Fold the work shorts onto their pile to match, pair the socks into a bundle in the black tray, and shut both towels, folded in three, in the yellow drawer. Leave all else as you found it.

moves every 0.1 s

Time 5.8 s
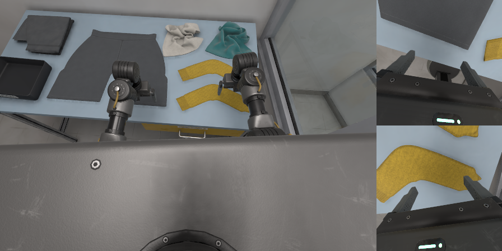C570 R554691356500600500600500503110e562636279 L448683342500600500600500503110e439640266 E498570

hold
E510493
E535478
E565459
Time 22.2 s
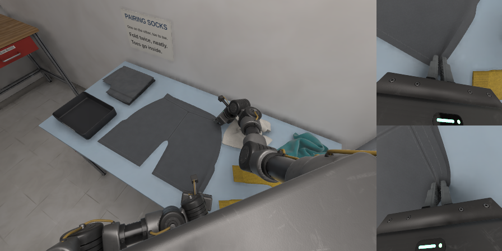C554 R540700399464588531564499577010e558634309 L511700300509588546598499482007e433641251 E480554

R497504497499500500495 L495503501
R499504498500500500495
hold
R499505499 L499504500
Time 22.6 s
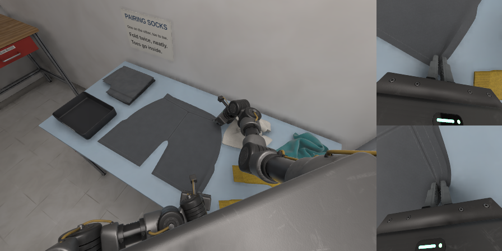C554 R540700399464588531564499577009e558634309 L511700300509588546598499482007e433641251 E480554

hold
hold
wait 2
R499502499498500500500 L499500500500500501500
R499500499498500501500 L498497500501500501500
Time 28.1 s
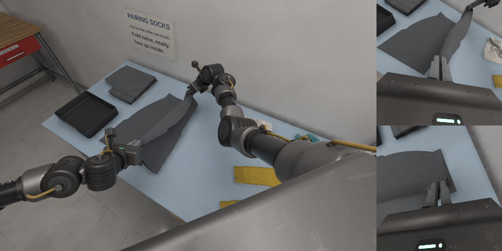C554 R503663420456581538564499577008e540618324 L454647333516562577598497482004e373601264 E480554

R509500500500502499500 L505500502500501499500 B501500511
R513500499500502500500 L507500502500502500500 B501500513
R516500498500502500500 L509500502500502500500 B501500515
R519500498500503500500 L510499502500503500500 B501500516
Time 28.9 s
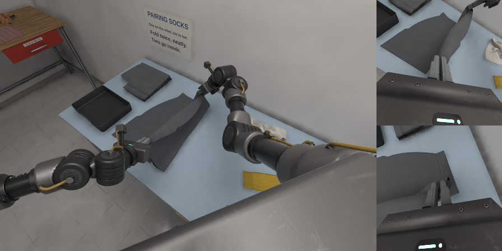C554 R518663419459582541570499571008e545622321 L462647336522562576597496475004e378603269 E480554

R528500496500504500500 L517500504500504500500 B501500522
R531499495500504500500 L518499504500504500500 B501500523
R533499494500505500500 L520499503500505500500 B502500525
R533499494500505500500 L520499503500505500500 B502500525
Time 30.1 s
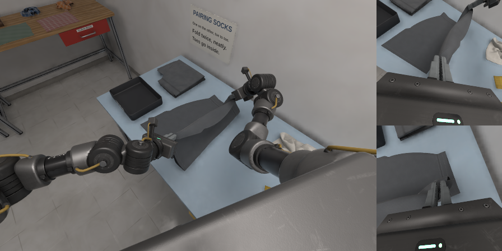C554 R560663410469582549583499556008e552629315 L488647340537562569589497455004e394603282 E480554

R534500489500505500500 L522500500500505500500 B502500523
R533500488500505500500 L521500500500505500500 B501500521
R532499488500505499500 L521499500500505500500 B501500521
R530499488500505500500 L519499500500504500500 B501500520
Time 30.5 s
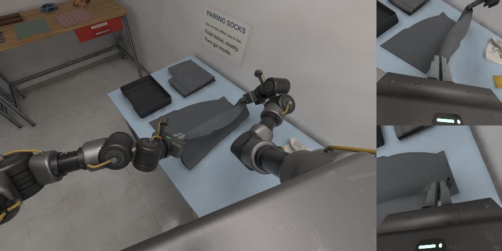C554 R573663405472581551587498550008e553629314 L497647340542562567586497449004e400603285 E480554

R528499488500504500500 L518499499500504500500 B502500518
R527500489500504500500 L517500499500504500500 B502500516
R524500490499504499500 L516500500500504500500e510498507 B501500515
R522500490499504500500 L515500500500503500500e509498506 B501500514
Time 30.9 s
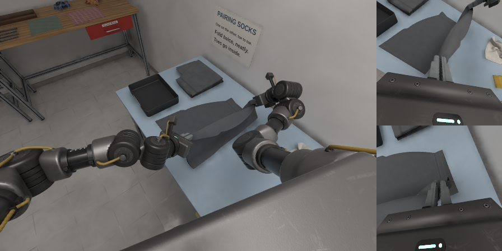C554 R584663400475582552589499545008e554629315 L504647340545562564583497445004e405603287 E480554

R520499490500503500500 L514499499500503500500e509498505 B501500511
R518499491500503500500 L512499498500503500500e508500503 B501500509
R515500492 L510500499e506500503 B500500507
R513500493500502500500 L509500499500502499500 B500500506
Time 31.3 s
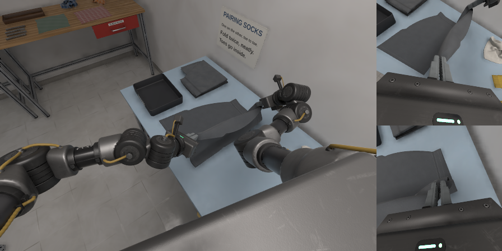C554 R590663397477582553591499542008e555628316 L508647340548562563581496442004e408603288 E480554

R511500495 L507500499 B500500504
R505499498 L503499499500501500500
R499499500 L499499498 B501500500
R499499498 L499499498 B502500499
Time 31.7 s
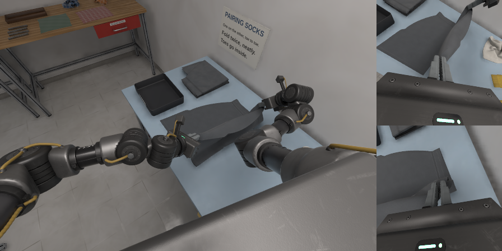C554 R592663396477582553591499541008e555628316 L509647339548562562580496441004e409603289 E480554

R500500497 L500500497 B503500498
R501500496 L502500496 B505500498
R501500495 L502500494 B506500498
R501500494 L501500493 B507500498
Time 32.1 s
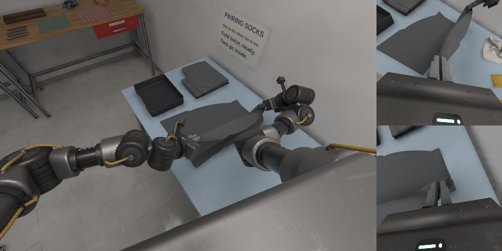C554 R592663395477582553591499541008e553628317 L510647338549562562580496441004e409604288 E480554

R500500493 L500500492 B508500497
R500500491 L501500491500499500500 B510500497
R501500491 L502500490 B511500496
R501500491500499500500 L502500489 B512500496
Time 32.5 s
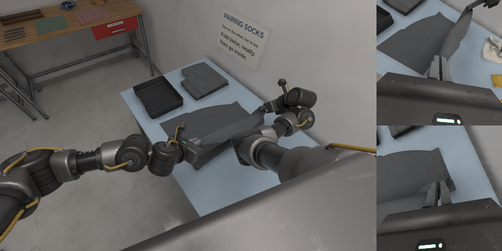C554 R593663391477582553591499541008e551627317 L511647334548562562581496441004e409605287 E480554

R501500491 L502500488500499500500 B513500496
R500499490 L501500487e500502499 B514500496
R500499488500499499500 L501499486 B515500495
R499499488 L501499486 B515500495
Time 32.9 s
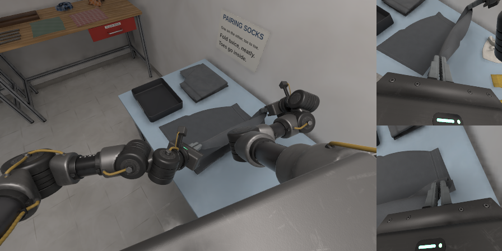C554 R593663387477581553591498542008e547625318 L511646328548562563581496442004e409606286 E480554

R500500487 L502500485500499500500 B516500495
R500500487500499500500 L502500484 B517500495
R500500487 L502500484500499500500 B517500495
R500500487499499500500 L502500484500499500500 B517500495
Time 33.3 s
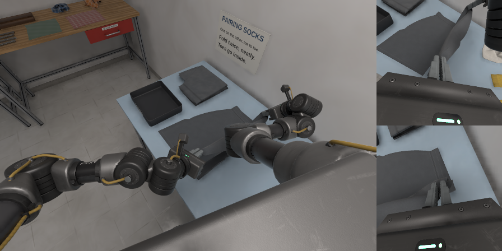C554 R593663381476581553590498543008e544622320 L512647322547562563582496443004e410609284 E480554

R500500486499499500500 L502500483 B518500495
R500500486500499500500 L502500483500498500500e503502500 B518500494
R500500487500499500500 L502500483e503501501 B518500494
R500499487500498500500 L503499484 B518500494
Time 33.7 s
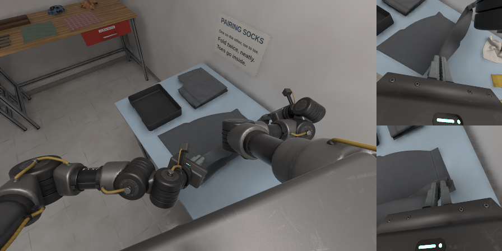C554 R593663376475581553590499544008e541619323 L513647316545562564583496445004e411610284 E480554

R500499487 L503500484500499500500 B518500495
R500499487 L503500483 B517500495
R500500487500499500500 L502500483500499500500 B517500495
R500500487 L502499484500499500500 B517500495
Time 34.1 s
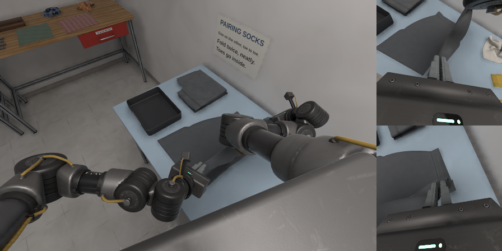C554 R593663371474581552589499546008e539616325 L514647309545562565584496446004e413609285 E480554

R500500487499499500500 L502499485500499500500 B516500495
R500500489499499500500 L502500486 B515500495
R500500490 L502501487500499500500 B514500495
R500499489500499500500 L502500487 B514500495
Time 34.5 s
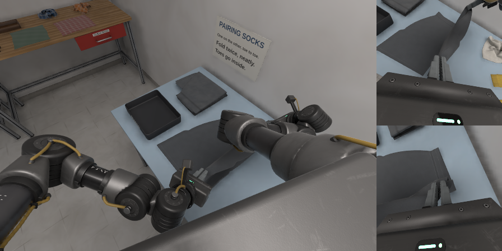C554 R593663366474582551588499547008e538614326 L515646303544562565585496447004e418600292 E480554

R500499490 L501500488500499500500 B513500496
R499499491500499500500 L501500487500499500500 B513500497
R498500493 L500500489e519485509 B511500497
R499500493500499500500 L500501491500499501500e515492506 B510500497
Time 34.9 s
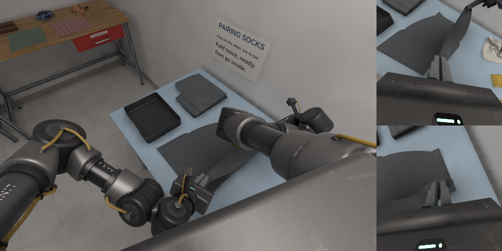C554 R592663362473582551588499548008e537612327 L515646298543562566585496448004e425593297 E480554

R500500493 L501500492e512494504 B508500497
R500499495500499500500 L502499493500499500500e510495503 B507500498
R500499496 L501500493500499500500e507497502 B506500498
R499499497 L500500495e505499501 B505500498
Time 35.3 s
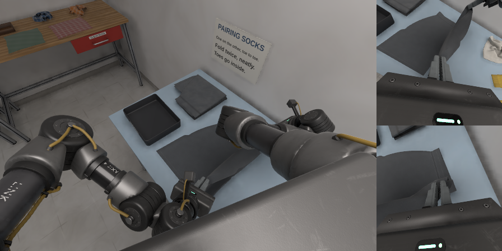C554 R592663361472582551587499549008e537612329 L516647296542562566586496449004e429591300 E480554

R499500498 L499499497e503499501 B503500499
R499500499 L499500498500499500500e501501500 B502500500
R498499500501499500500 L499499499e501499501
Le501499500
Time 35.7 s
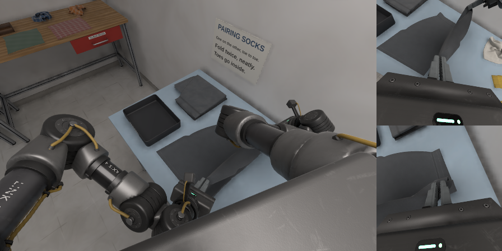C554 R592663361472581551587499550008e537611329 L515647296542562567586496449004e431590300 E480554

hold
hold
hold
hold
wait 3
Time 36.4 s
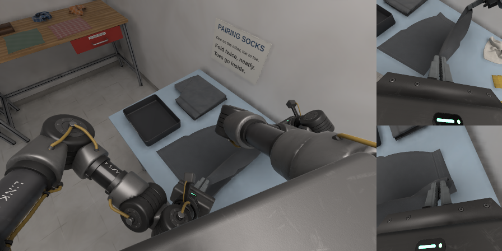C554 R591663361472581551587499550008e537611329 L515647296542562567586496450004e430591300 E480554

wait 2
R498497502500500499500 L495498504e492498500
R496495505500501498500 L490498510500500499500e482496500
R492496511499501498500 L484499518499500499500e470496499
R487500515498500498500 L479501523498500499500e457507490
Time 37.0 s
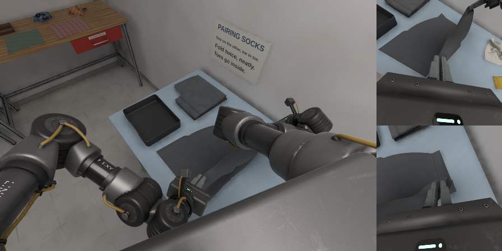C554 R590662363474582550587498549008e534612328 L512646299542562566586496449004e424590300 E480554

R484502519497500497500 L477503528497500499500e439536468
R483504520497500496500 L476504530497501499500e442545456
R483505520496500496500 L473508531497500500500e453534462
R483506520495500496500 L473509531497500500500e469505482
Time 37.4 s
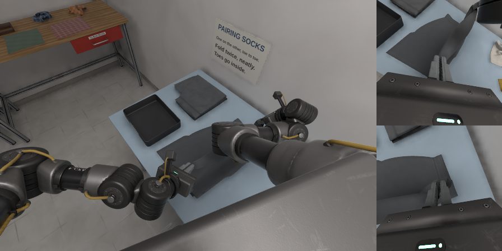C554 R584663371478586545587496549008e533620319 L502649311543564563586493449004e403604286 E480554

R485508520495500496500 L476511530496500500500e477490494
R487510520495500496500 L477513529494500500500e481486498
R486511519494500496500 L478516527494500500500e484487499
R485512518494500495500e532523479 L478517526494500500500
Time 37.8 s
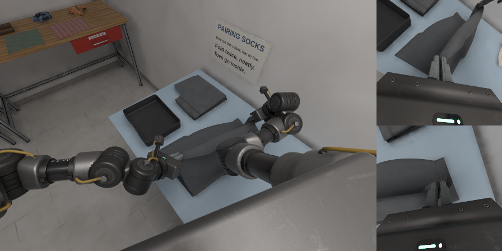C554 R577667378484591537587495550008e540631309 L492654323543568559586489450004e394599284 E480554

R486512517494500495500e536518484 L479518524493501500500
R487514516493500494500e538512491 L479520524493501500500
R489515516492500494500e537505499 L481522522492501500500
R489517515491500494500 L483523521492501501500
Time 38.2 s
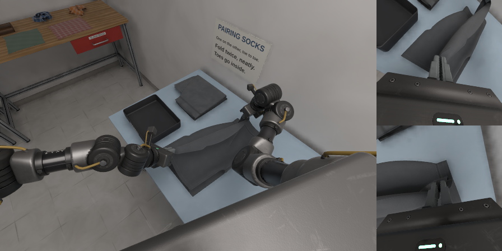C554 R571673385491596528586493550008e555636305 L484662333544574551585484450004e391596284 E480554

R490517514491500494500 L484523520492501501500
R491518512492501493500 L485525518492501501500
R493518511491501493500 L486527516491501501500
R494518510491500493500 L488527514491501501500
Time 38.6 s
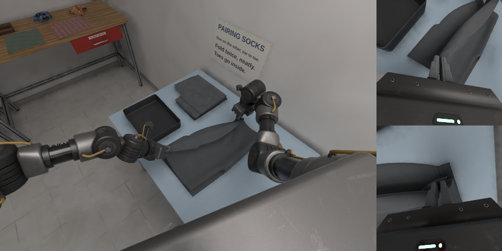C554 R567681390501599515586492551008e566633310 L478672340544580541585479451004e394596285 E480554

R495518509491500493500 L490527512491501501500
R495518507491500493500 L492526510491501500500
R496517506491500494500 L493526508491502501500e519502509
R497517504491500493500 L494526507492502501500e521502509
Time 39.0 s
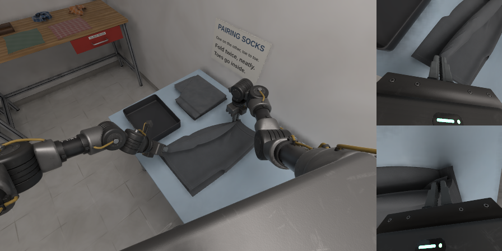C554 R565688393510599501585491552008e570625319 L475683345544585530584473452004e400598288 E480554

R498517503492501493500 L495525505492502501500
R498516502492501494500 L497524503492501501500
R498513502494500495500 L498519502494501501500
R500510501495500496500 L499515501495501500500
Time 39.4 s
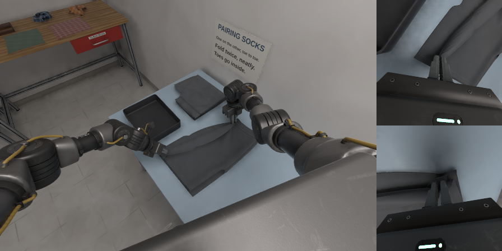C554 R564695394519598490585489552008e566615329 L474693347544588520583469453004e410600291 E480554

R500507500496500497500 L499510500497501500500
R500504500498500498500 L500506499498500500500
L500503499499500501500
hold
